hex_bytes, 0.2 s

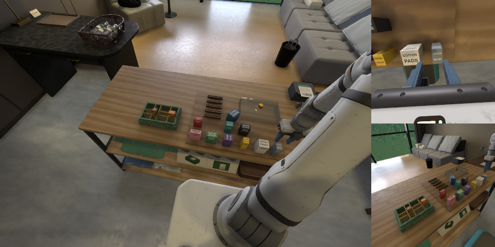R 444 634 351, -1 100 0, 98 1 -20, 41. Base. Camera 770, 0 82 57, 100 0 0

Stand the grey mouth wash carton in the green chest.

7F8852943800800800A19800800800
